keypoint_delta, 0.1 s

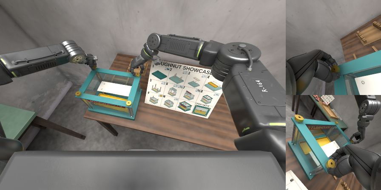R -29 460 425, 2 100 0, -99 2 -11, 18, tips 12 25 104, 20 57 105, 6 54 105, -8 34 54, -18 33 49. L -295 461 477, 0 100 -2, 15 -2 -99, 18, tips 14 -24 105, 20 -54 105, 5 -55 105, -8 -34 54, -18 -33 49. Base. Head 0 58. Camera 669, 0 85 52, 100 0 0

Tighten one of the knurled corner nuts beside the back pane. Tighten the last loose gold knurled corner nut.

R501499498479500488513499512t503514495i499493498m499493498r500500498l501500498 L498499499486500519515499486t500484495i499508497m500508497r500500498l501499498 B500500500
